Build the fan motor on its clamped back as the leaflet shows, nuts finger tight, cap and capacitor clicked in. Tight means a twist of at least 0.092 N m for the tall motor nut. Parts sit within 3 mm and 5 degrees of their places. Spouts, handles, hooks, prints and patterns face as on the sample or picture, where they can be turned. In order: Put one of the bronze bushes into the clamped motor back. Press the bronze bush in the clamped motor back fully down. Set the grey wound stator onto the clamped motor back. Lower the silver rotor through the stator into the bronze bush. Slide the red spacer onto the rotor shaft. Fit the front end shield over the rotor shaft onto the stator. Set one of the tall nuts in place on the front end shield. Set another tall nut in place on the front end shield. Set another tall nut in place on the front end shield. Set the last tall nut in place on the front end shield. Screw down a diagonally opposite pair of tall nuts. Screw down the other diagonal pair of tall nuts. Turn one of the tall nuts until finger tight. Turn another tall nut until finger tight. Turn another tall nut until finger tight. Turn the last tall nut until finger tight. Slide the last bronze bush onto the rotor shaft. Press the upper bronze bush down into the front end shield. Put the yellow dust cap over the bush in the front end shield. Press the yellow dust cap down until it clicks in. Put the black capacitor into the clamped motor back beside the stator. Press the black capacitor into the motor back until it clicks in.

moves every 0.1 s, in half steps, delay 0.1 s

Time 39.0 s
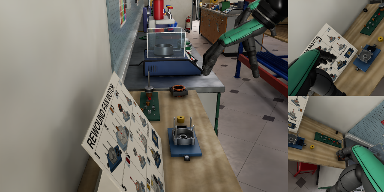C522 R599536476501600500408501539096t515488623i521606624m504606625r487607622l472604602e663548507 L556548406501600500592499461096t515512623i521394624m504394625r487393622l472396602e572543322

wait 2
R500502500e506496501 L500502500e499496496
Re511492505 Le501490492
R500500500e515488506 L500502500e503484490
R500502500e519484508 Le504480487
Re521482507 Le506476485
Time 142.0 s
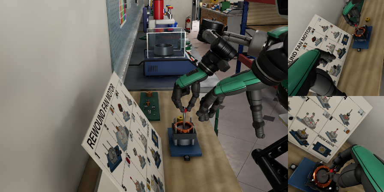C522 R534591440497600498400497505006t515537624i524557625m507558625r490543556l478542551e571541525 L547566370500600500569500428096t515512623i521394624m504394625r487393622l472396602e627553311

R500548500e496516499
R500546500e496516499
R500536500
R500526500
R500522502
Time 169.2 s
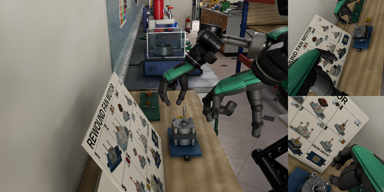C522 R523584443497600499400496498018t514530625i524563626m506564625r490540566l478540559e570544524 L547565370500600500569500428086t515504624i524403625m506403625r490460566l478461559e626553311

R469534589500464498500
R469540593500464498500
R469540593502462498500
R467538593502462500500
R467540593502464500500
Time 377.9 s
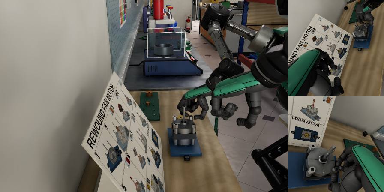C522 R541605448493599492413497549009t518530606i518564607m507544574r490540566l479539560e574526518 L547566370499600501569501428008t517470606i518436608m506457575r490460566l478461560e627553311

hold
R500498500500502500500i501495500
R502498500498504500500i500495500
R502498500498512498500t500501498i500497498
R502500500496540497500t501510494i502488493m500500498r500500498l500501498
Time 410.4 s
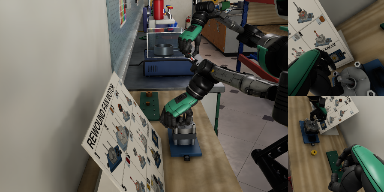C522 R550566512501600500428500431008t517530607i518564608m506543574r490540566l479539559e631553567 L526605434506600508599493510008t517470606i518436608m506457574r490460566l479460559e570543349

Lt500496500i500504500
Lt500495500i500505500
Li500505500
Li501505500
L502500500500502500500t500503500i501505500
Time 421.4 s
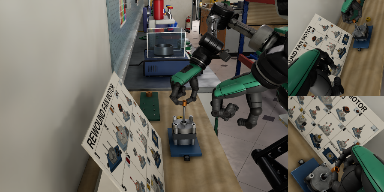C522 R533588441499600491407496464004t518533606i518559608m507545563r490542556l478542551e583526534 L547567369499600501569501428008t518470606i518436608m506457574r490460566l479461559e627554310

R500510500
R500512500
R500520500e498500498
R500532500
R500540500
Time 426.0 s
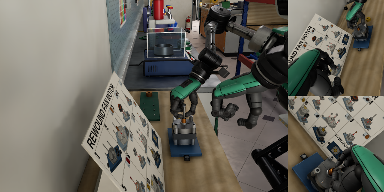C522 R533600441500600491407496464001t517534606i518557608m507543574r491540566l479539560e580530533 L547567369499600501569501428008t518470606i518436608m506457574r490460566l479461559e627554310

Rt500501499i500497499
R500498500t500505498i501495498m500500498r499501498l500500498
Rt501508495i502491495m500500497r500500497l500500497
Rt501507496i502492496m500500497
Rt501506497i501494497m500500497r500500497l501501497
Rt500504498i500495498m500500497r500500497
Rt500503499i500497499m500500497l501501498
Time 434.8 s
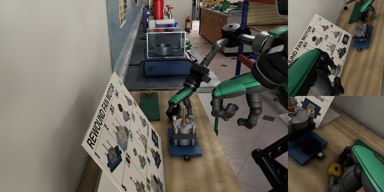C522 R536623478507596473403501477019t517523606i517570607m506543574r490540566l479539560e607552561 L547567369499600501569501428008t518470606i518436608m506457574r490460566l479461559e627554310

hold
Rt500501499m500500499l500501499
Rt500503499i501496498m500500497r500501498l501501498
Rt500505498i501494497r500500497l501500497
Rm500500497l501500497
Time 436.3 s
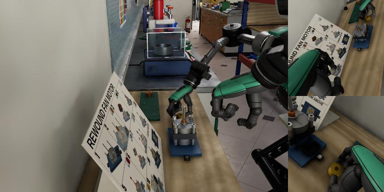C522 R537619479507596473403501477014t517526607i517567608m507544564r491541558l479540552e608551562 L547567369499600501569501428008t518470606i518436608m506457574r490460566l479461559e627554310

hold
R500498500
Rm500501499r500501499l500501499
hold
R498486486
R497462462498502500500
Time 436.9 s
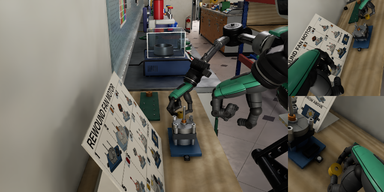C522 R536617478507596473403501477015t517526607i517567608m506545563r490542556l478542551e609551562 L547567369499600501569501428008t518470606i518436608m506457574r490460566l479461559e627554310

R497442442498504500500
R495432432e452460472
R495428426498502500500e451452464
R495428426498504500500e450452458
R497430428498504500500e454454453
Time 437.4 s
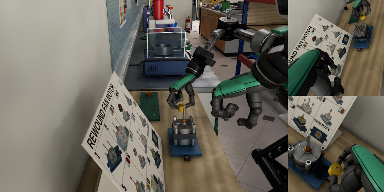C522 R535601462506596472402500480015t517526607i517567608m506545562r490542556l478542551e599543556 L547567369499600501569501428008t518470606i518436608m506457574r490460566l479461559e628553310

R495424428498504502500
R497432430498504502500
R498442436498504500500
R498466450
R496504470
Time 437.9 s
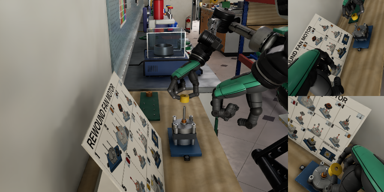C522 R534585445504595471401499483015t517526607i517567608m506545562r490542556l478542551e587531543 L547567369499600501569501428008t518470606i518436608m506457574r490460566l479461559e627554310

R498522486
R499514496
hold
hold
hold
R500508500
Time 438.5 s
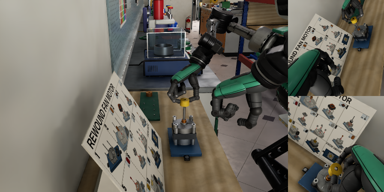C522 R534586441504595470401499483015t517526607i517567608m506545562r490542556l478542551e584531539 L547567369499600501569501428008t518470606i518436608m506457574r490460566l479461559e627554310

R500516500
R500520502e497500494
R500518502
R500514500
R500512500502500500500
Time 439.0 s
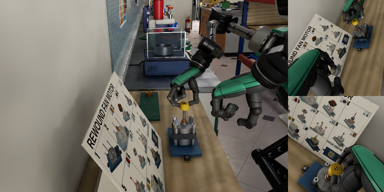C522 R534590441505595470401499483015t517526607i517567608m506545562r490542556l478542551e584531539 L547567369499600501569501428008t518470606i518436608m506457574r490460566l479461559e627554310

R500510500
R500512500
R500520500
R500528500
R500536500
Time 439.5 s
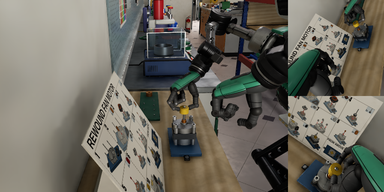C522 R534594441505596471401500483015t517526607i517567608m506545562r490542556l478542551e583533539 L547567369499600501569501428008t518470606i518436608m506457574r490460566l479461559e627554310

R502538500
R502530500
R500518500
R500514500
R500512500
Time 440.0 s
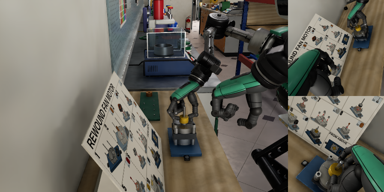C522 R534602441505596471401500483015t517526607i517567608m506545562r490542556l478542551e581537538 L547567369499600501569501428008t518470606i518436608m506457574r490460566l479461559e627554310

hold
R500502500
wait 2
Rt500502499i500496499
Rt499500500i500499500
Rt500499500i500501500
Rt500498500i500502500
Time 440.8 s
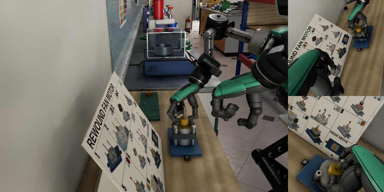C522 R534604441505596471401500483016t517526607i517567608m506545562r490542556l478542551e580538538 L547567369499600501569501428008t518470606i518436608m506457574r490460566l479461559e627554310

Rt500497500i500502500
Rt499497500i499503500
Rt499495500i499505499m500499504r500500503l500499503
Rt499498500m500498507r500499504
Rt500499500m500499508r500497505l501498506
Rm500499507r500499506l500499504
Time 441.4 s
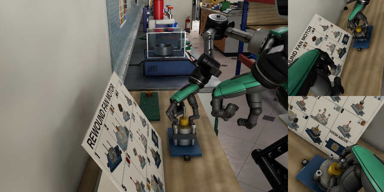C522 R534604441505596471401500483023t516520607i517573608m507544566r490542558l478541553e580538538 L547567369499600501569501428008t518470606i518436608m506457574r490460566l479461559e627554310

Rm500500505l500500503
Ri500499500r500501503l500500502
R500494502m500500502r500500502
R500488500r500500502e504488501
R500484500l500500501
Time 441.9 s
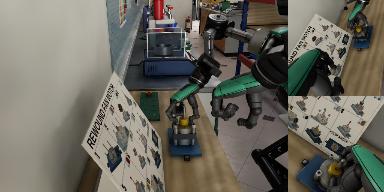C522 R534604441505596471401500483023t517520607i516573608m506543573r490541564l478540557e581538538 L547567369499600501569501428008t518470606i518436608m506457574r490460566l479461559e627554310

R500482500r500500501
R500486500
R500492500l501499501
hold
hold
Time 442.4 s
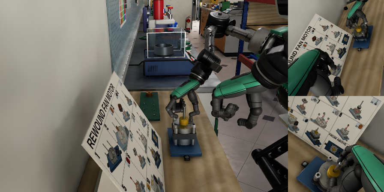C522 R534600441505596471401500483022t517521607i517573607m506543574r490540566l478540559e581536538 L547567369499600501569501428008t518470606i518436608m506457574r490460566l479461559e627554310

hold
Rt501506500i501495500
Rt501511500i501489500
Rt501512500i502488500
Ri500495500
Rt500502500
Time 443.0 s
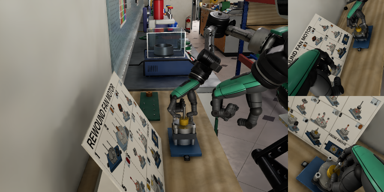C522 R534600441505596471401500483007t518531607i518562608m507543574r490540566l479539559e581536538 L547567369499600501569501428008t518470606i518436608m506457574r490460566l479461559e627554310

Rt500500498i501494497m500500499r500500499l500500499
Rt499494500i500498500m500501500r499500500l500500501
Rt500501500r499500500l500500501
Rt501506498i501496499m499500500r500500499l501500500
Rt502518492i503486492m500500497r500500497l500500497
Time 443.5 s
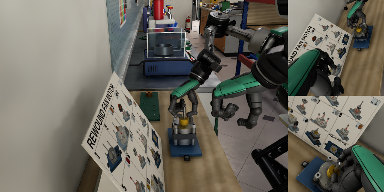C522 R534600441505596471401500483006t517531607i518560607m507544574r490540566l479539560e581536538 L547567369499600501569501428008t518470606i518436608m506457574r490460566l479461559e627554310

Rt500501500i500501500m500500501r501500500l501500500
Ri499505502m500500501r500500501l500500501
Rt499496502i499506503
Ri499503502
Rt500500501i500500501
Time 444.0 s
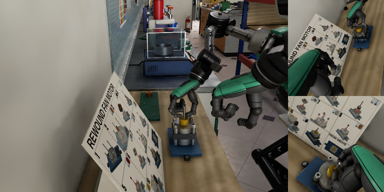C522 R534600441505596471401500483003t518534606i518560607m506544574r490540566l479539560e581536538 L547567369499600501569501428008t518470606i518436608m506457574r490460566l479461559e627554310

Ri500499500
R502500500t500501500
R502504498
R501508496
R502512498
R502514498
R502518498
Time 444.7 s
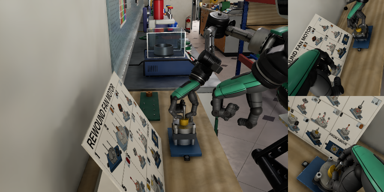C522 R534601440504596471401499483003t517534606i518560608m506543574r490540566l479539560e581536538 L547566369499600501569501428008t518470606i518436608m506457574r490460566l479461559e627554310

R502522498t500499501
R502528498i500499500
R502528498t501503500i501497499m500500499r500500499l500500499
Rt501506499i501493498m500500497r500500497l500500497
R500522498t501509497i501490496l501500497
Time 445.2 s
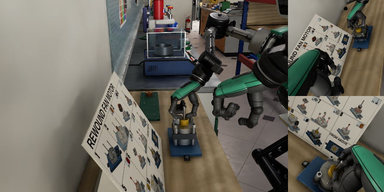C522 R534601440504596471401499483002t517535604i519560606m506543574r490540566l479539559e581537538 L547566370499600501569501428008t518470606i518436608m506457574r490460566l479461559e627554310

R498510498i501492497m500500497r500500497
R500498500t501506499i501494498m500500497r500500497l501501497
R500488502t501505500i501496499m500500497e504490498
R500484502t500503500i500497499m500500497r500500497e506486501
Rt500498501i500501501m500500497r500500497l500500498
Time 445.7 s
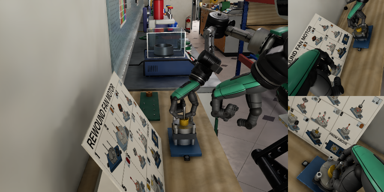C522 R534601440505596471401500483000t518537605i519557606m506544569r490540561l479540555e581536538 L547567369499600501569501428008t518470606i518436608m506457574r490460566l479461559e627554310

Rt500497501i499503501m500501498r500501498l500501499
Rm500500501r500501501l500500501
Rm500500504r500501503l500499503
R500490500m500500502l500500502
R500472500t500497500i500502500m500500502r500500502l500500502
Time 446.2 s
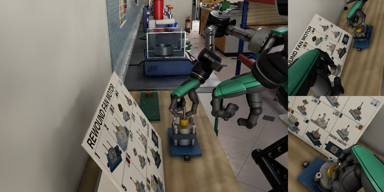C522 R534599440505596471401500483002t518535606i518560607m506544569r490541561l479540555e581535538 L547567369499600501569501428008t518470606i518436608m506457574r490460566l479461559e627554310

R500456500t500496500i500504500m500500502r500500502l500500502
R500452500t500495500i500504500m500501503
R500452500m500500502r500500502l500500502
R500450500m500500504r500500502
R500460500e510480501
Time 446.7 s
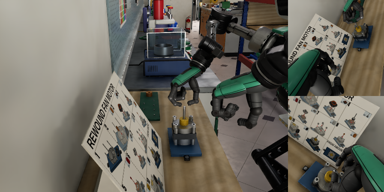C522 R534589440505596471401500483009t518530606i518564607m506544571r490541564l478540558e583531539 L547567369499600501569501428008t518470606i518436608m506457574r490460566l479461559e627554310

Rm500500502
Rr500499501l501499501
hold
R500500500
Rt500499502i499502503
Rt500493509i497510511
Rt501479517i497525517
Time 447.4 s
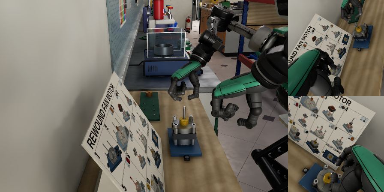C522 R534584440505596471401500483010t518529606i518565608m506544574r490540566l479539559e585529539 L547567369499600501569501428008t518470606i518436608m506457574r490460566l479461559e627554310

Rt500468516i498533513
Rt498467509i500527506
Ri501517499
Rt497489498
hold
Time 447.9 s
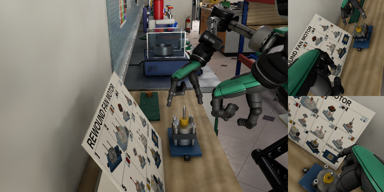C522 R534584440505596471401500483063t517494625i515601625m506544574r490540566l479539559e585529539 L547567369499600501569501428008t518470606i518436608m506457574r490460566l479461559e627554310

hold
Rt500499500
R492502515500502502500t500510502i499489502
R473510544502504504500t500516502i499483502
R457518572505506505500t500512501i500483501
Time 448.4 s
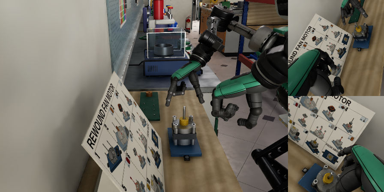C522 R534584441504596471401500483072t515488623i515605624m506544574r490540566l479539559e585529539 L547567369499600501569501428008t518470606i518436608m506457574r490460566l479461559e627554310

R447520587507508505500t500509500i500488500
R445520592507508507500i500489500e529522537
R445522590507508507500i500489500e528514531
R445522590507508507500t500501498i500495500
R443522590509508505500t500507499i500495500
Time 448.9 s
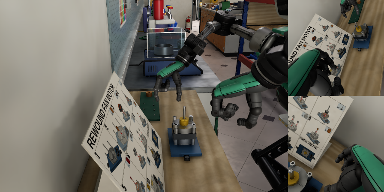C522 R519590463497597476401494490043t515504625i515580625m506544574r490540566l479539559e592535549 L547567369499600501569501428008t518470606i518436608m506457574r490460566l479461559e627554310

R443524592509508505500t500511500
R443520592507508507500t500511500
R445520590507508507500t500504500i500494499e512516513
R445520590509508507500t501518497i502480495m500500498r500501498l500500498e507510507
R445522590509508507500t500502500i500501500m499500500r499500500l500500501e502508504
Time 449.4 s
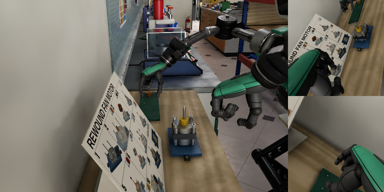C522 R504596488490598483401490497029t515515624i515574625m506544574r490540566l479539559e596541554 L547567369499600501569501428008t518470606i518436608m506457574r490460566l479461559e628554310

R445522590507508507500t500501500m500500501l500500501
R445520590507508505500m500500501r500500501l500500501
R445522590509508505500
R445522588509508507500
R445520588509508507500e480510488
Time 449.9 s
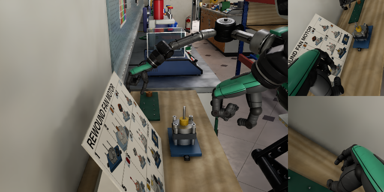C522 R488602513485598491401485503026t515518624i515575625m506544574r490540566l479539560e595544554 L547567369499600501569501428008t518470606i518436608m506457574r490460566l479461559e627554310

R443520588509508507500e476506483
R443520588509508507500
R450522579507508505500
R461524559504506503500
R477520537504504503500
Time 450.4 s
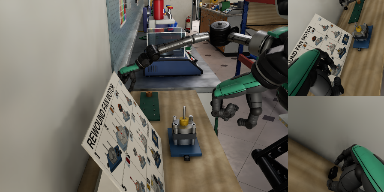C522 R473608537480598500402480509026t515518624i515575625m506544574r490540566l479539560e588548549 L547567369499600501569501428008t518470606i518436608m506457574r490460566l479461559e627554310

R490510515
hold
hold
hold
R494510497
